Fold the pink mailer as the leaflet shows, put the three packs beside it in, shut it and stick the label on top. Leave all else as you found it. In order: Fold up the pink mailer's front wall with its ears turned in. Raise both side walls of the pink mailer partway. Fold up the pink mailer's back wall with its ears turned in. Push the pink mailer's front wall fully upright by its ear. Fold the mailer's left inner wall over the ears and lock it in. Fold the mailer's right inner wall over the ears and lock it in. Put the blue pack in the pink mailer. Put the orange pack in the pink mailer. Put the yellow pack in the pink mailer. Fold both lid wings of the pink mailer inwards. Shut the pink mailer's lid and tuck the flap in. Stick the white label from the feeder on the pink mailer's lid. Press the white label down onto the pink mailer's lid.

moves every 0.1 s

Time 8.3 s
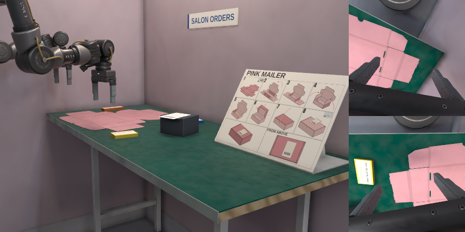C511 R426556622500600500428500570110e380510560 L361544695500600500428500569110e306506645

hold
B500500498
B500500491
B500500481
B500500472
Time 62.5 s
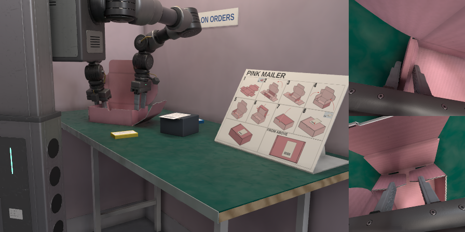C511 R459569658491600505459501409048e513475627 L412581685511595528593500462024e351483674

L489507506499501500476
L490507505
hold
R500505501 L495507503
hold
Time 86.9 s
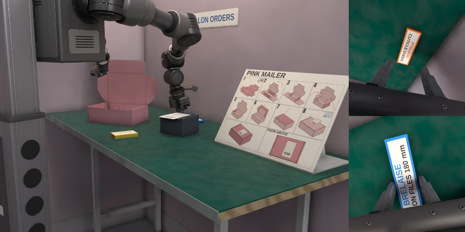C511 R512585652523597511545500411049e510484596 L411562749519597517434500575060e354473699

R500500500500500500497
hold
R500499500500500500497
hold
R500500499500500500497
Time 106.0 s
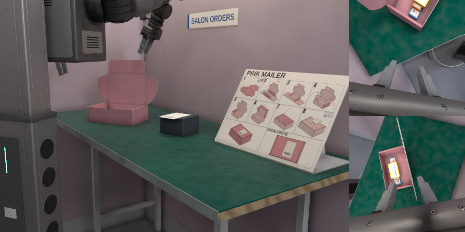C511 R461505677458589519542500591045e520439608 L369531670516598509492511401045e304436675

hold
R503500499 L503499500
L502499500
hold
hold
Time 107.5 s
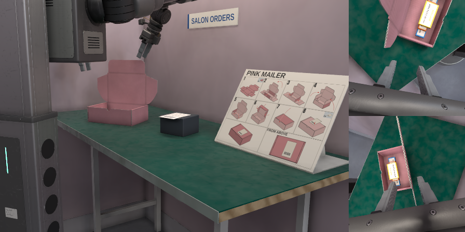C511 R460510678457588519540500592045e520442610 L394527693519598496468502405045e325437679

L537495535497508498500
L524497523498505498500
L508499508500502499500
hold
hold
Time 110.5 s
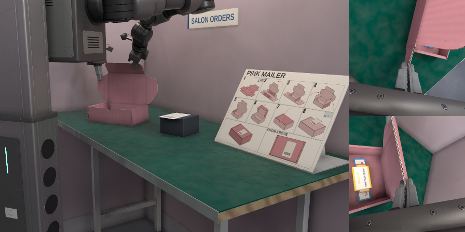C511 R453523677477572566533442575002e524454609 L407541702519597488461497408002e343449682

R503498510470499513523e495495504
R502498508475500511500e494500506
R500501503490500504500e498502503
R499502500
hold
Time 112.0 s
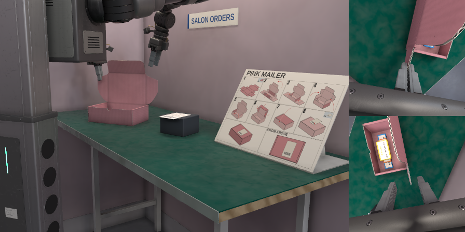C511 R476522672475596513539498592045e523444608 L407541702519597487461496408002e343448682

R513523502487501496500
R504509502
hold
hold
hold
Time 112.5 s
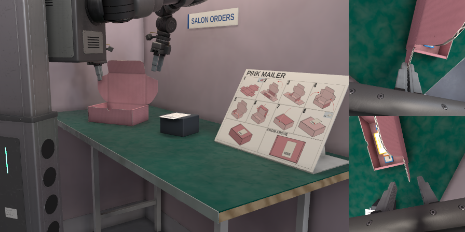C511 R478526672478597505539504592045e518446613 L407541702519597488461496408002e343449682

hold
hold
R499499500 L499501500
R499499500
L499501500
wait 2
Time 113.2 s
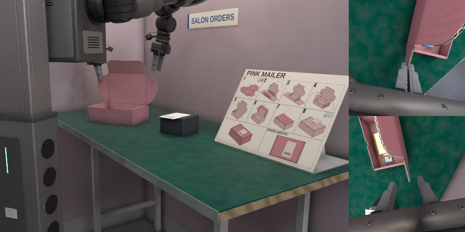C511 R478526672478597505539504592045e518446613 L407541702519597487461496408002e343449682

R497514501499500500487
R495529503499500501475 L500501501
R495535504 L501501501499500501500
R496532503499500500474
R497520502
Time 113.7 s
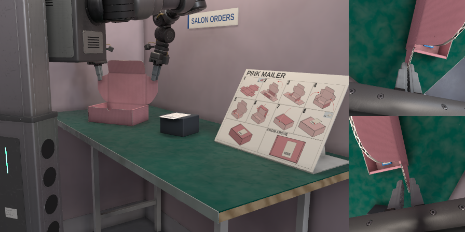C511 R476539674477597504539506592006e516454617 L407541702519597486461495408002e344449682

L500501500500499500500
hold
R498502499500503500500 L500501499500497500500
R495502495500518499500 L499501494500482501500
R492501490499535498500e511504491 L498501489500465502500
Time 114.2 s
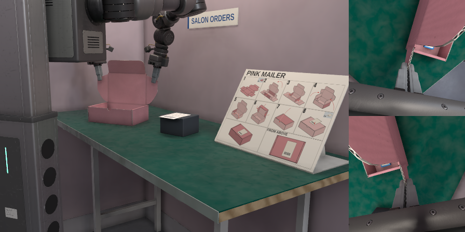C511 R475540673479597506550505587002e517456616 L407540701519598489472495404002e341449682

R488501489499543498500e507503494 L499501485501457502500
R487501491499544498500 L502501485501455502500e492503501
R485501493499544498500 L504501486501455502500
R484501496498544498500 L507501488500455502500
R484501498498545498500e479492517 L509501488500455502500
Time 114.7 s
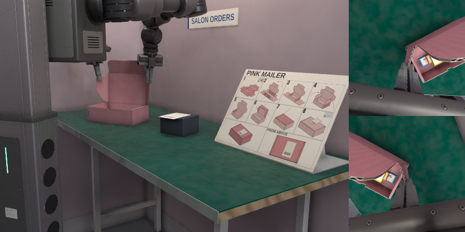C511 R468540668493598518597503522002e517457617 L408540693517598507552497415002e339451683

R484501499499544498500e471483520 L510501489501456502500
R484502502499544498500e465481522 L512501491501456502500
R486502504499542498500e464482520 L512501494500458502500e538491492
R492502503499526499500e476489513 L508501498500473501500e527489492
L501501501500492501500
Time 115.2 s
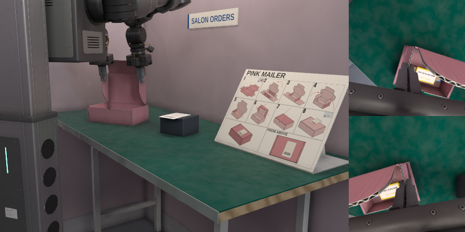C511 R461540669509598516588500453002e501448627 L414540689505598517595500470002e354449680

R504502499499491501500 L496501503499509500500
R507502498500480501500 L493501505499520499500
R509502497500476501500 L491501506499524499500
R509502497500475501500 L491501506499525499500
R509502498500474501500 L492501507499526499500
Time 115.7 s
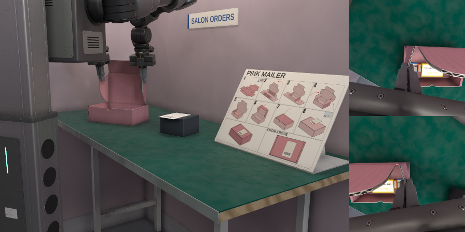C511 R464540668501598518599501484002e508448622 L411540690512598513580498440002e346449681

R509502500500475502500 L493501508499525499500
R509502501500474502500 L494502508499525499500
R508502501500476501528 L495502508500523499500
R505502500500485501500 L497502505500515499500
hold
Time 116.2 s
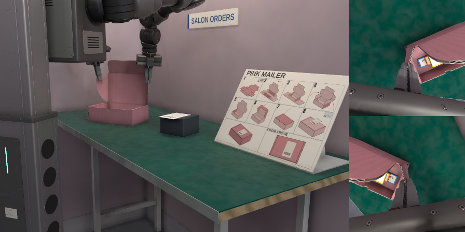C511 R468540668492598517597503525010e515449617 L408540694518598506550497413002e339448682

hold
hold
hold
R501498500500500500510
R502487499500498500500
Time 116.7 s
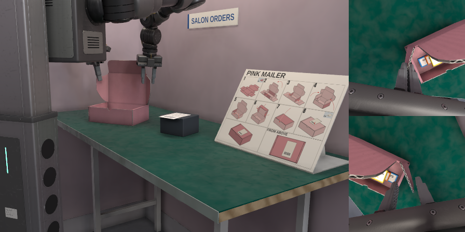C511 R469540668492598517597504525040e515449617 L408540694518598506549497413002e339448682

R504475497500496500510
R504469496500495500500
R504469495499498501516
R502469494497510508500
R500469496494523515518
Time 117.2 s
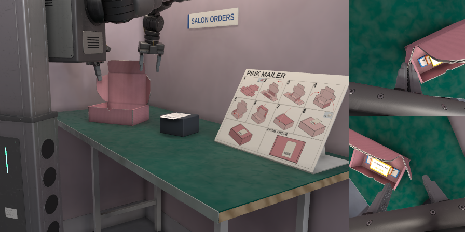C511 R470524665487598516597509525066e519440611 L408540694518598506549497413002e339448682

R497473504492529518500
R494479514492530518518
R491490524492529518500
R491499528493527517500 L500501501
R494502519496517510500
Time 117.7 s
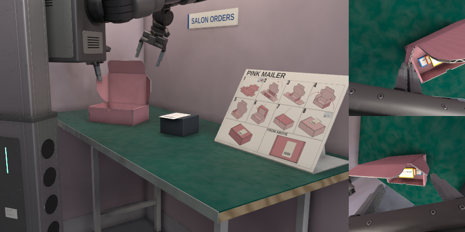C511 R467515674463592516586540469098e523445608 L408540694518598506549497413002e339448682

R498501506499506503500
hold
hold
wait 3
R501500500
hold
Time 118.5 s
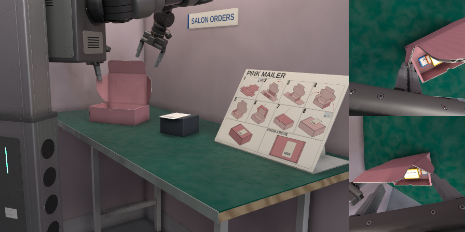C511 R467516675461591517583542464098e523446609 L408540694518598506549497413002e339448682

hold
hold
R501507506500498500500
R501513510500496501500
R499513502
R496509491500499500500
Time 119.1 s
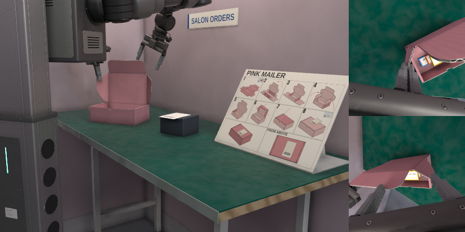C511 R467519677460590515584543467098e522449610 L408540694518598506549497413002e339448682

R494510483
R492515480
R493518481
R494521484
R495526488
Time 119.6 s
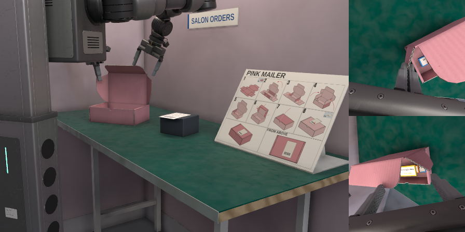C511 R463526668460590516584543467098e526454607 L408540694518598507549497413002e339449682

R497529492e501512501
R499529497e497513504
R500527501 L500501500500500500528
R501510501
R500494499 L499497500499501500540
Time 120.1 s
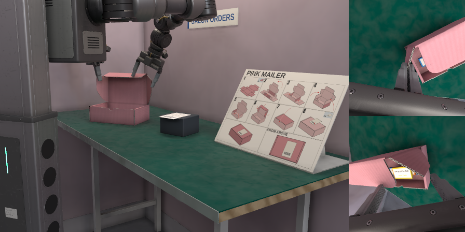C511 R462538666459590515584543468098e527460607 L408540694518598507549497413009e339449682

R500491498 L495477501499503500536
R500497499500500499500 L492458503498501500537
R501499503503496498500 L501467507492485502500
R501499506507491496500 L512488512486468505523
R502499509509489496500 L519499515482459506500
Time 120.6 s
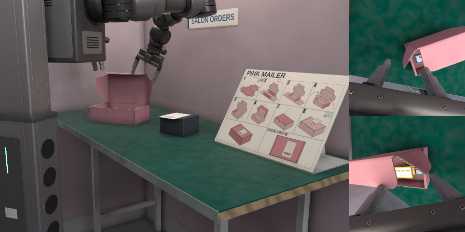C511 R462535667461590518587542476098e527458607 L408528697515599499567489426074e341443681

R503500509508489496500 L520501515482458505516
R502499508508489496500 L518500514482458505500e540507494
R501498507509489496500 L516502512484461505500e539507492
R501498507510489496500 L514513506491476503500
R501499507508491497486 L510528497497491501491
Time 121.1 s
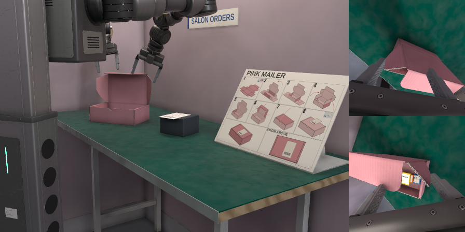C511 R463534671463589525593538502098e527457607 L417530703514597478598483490090e361449678

R498499502501499500500 L503523489497495500500
R494500496494507504471 L499510483494493499485
R490500492493509509500 L498502484492489498500
R489501491494507513474 L499501486490485498493
R489502492498503515500 L501501487490484496500
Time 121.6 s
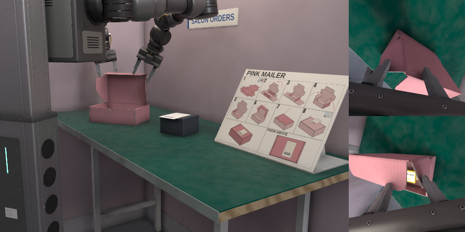C511 R460533669454586522587548494059e529460605 L418536696520593470598482510068e354457681

R490503493502500516497 L502502487493485494494
R490504492505496514500 L501502488497488493500
R489505488507493510500 L498503486501492491500
R487512480510490501500e507511488 L494507479508498488500
R486520472513489492505e505505492 L491511472514502486500
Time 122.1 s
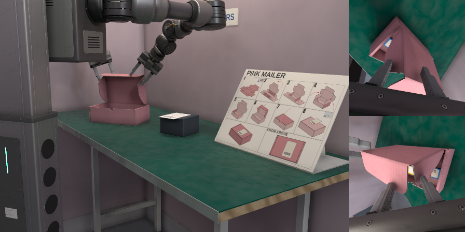C511 R455537662437574525577563507056e535470596 L417538687539588474591468526062e333466684

R486524471513489489500e502508496 L490514471515505486500
R489525474511491488516e500511499 L490517474514507489505
R493525478509493487500e497507504 L491517478515511494500
R496526481507496488500 L491519482514512498500
R498516488504498492497 L494513489509508500500
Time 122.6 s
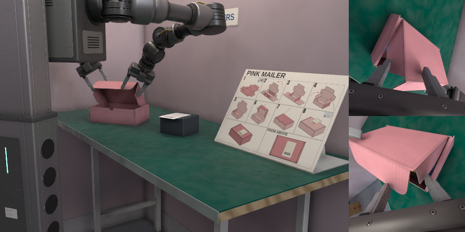C511 R450550649451581532587541529073e535474596 L412547675551586492586449500067e316476682

R499505496 L497505496503503500500
hold
hold
hold
hold
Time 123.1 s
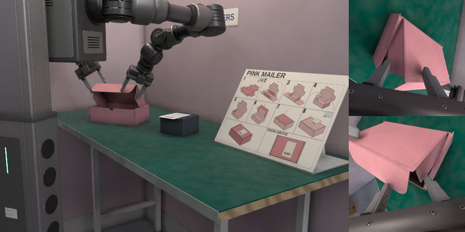C511 R450551648453582532587538529070e534475597 L411548674551586493586449497067e315477682

R504500501501501494511 L499493506502502510510
R508499502501501490500 L498484511503502517500
R508499502501501493500 L500471508499492512500
L505465500494478504492e510472501
L514473488491467499500
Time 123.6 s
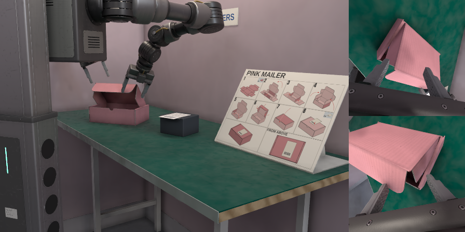C511 R452551649461586534591530529082e532472600 L412536675538592497591463517069e325464684

R499500500500500499500 L524485478489459497487
L530498473488456497500
L532504473488455497491
L533506473487455497500
Re499500501 L530508474488458497497e550497493
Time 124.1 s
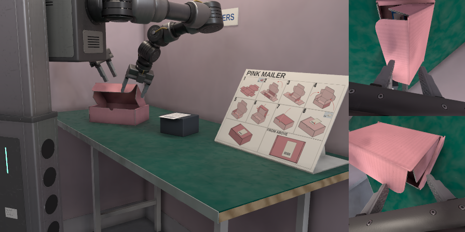C511 R452551649462586534591529529082e532471600 L429536661541591509546471584049e345466683

L518514485493473498500e534500495
R501497500 L506520496497490499497e510511498
R503479499 L500518501e499514500
R505462501 L498512502
R508465514499502499500 L499506500
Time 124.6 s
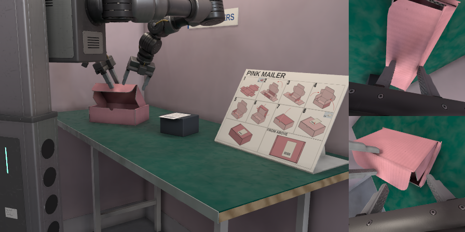C511 R454540649462586534591529529081e533465599 L432543659540591512531474592046e353469682

R510478529496504499503
R509496542492508498503
R507509548489513496504e470490536
R505516549487515495500
R503519547487516495500
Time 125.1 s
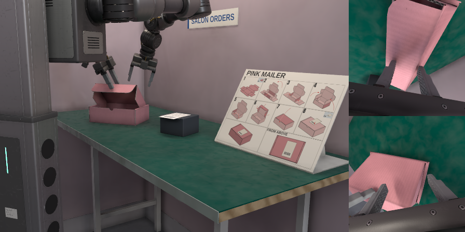C511 R458542673473593524596527504085e521458613 L432544659540591511531475591046e353470682

R497527541487516495500
R490534534487515495504
R484539527487515495500
R480541523488515495500
R478543521492511496500
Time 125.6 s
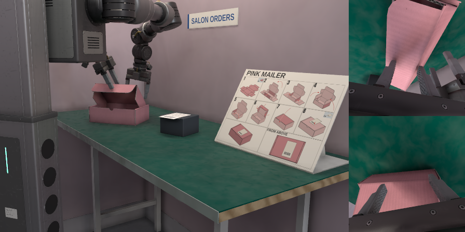C511 R451561689485599507595517472089e492468633 L432544659540591511531475591046e353470682

R479542518495507497500
R486536506
R492528495 L500501501501500500503
R498516493 L500505501
R500506496 L501509501500500500506
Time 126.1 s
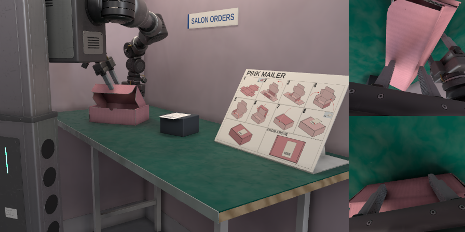C511 R445575690487599504594514468089e478480637 L432545659540591512531474591052e353470682

L501514503
L501517505
L501518505
L502517507
L502515507
